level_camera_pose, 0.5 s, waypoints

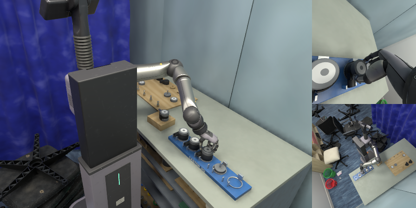R 263 693 789, -2 100 -1, 98 1 -19, 29, tips 13 10 104, 13 67 105, 5 38 53, -8 37 46. Base. Camera 763, 2 51 86, 100 -4 0
R566673447498600499598501481029t500500500i500500500m500500500r500500500 B500500500

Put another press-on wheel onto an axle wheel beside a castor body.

R566671447498600499598501481034t500496500i500504500
